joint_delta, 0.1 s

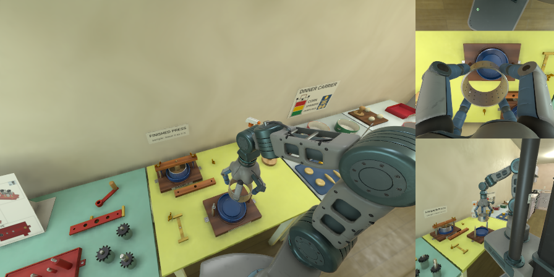R joints 43 -80 -4 130 1 54 -32, 400 47 916, 0 -1 -100, 37 93 0, 90, tips 0 -54 157, 54 0 157, 0 55 157, -55 0 157. Torso joints 542. Base. Camera 23 166 1520, 74 3 -68, 4 -100 0

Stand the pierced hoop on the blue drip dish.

R473481550549492401550485t500514498i478500495m500477495r523500495 B500500500
